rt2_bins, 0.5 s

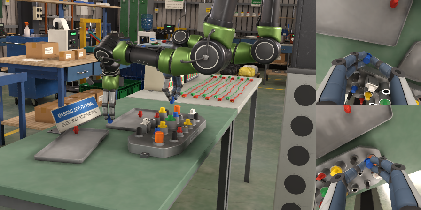R 425 -151 112, -1 -9 -100, -21 -97 9, 7, tips 0 -12 144, 12 12 146, -12 11 146. L 505 193 95, -3 8 -100, 39 -92 -8, 7, tips 0 12 145, 12 -12 146, -12 -13 146. Base. Camera -223 1313 430, 43 -88 -22, -90 -44 3

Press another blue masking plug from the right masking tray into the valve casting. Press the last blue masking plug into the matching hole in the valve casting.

0 60 180 125 128 127 133 255 128 128 128 128 128 128 128 128 128 78 61 137 129 127 110 255 128 128 128 128 128 128 128 128 128 128 128 128
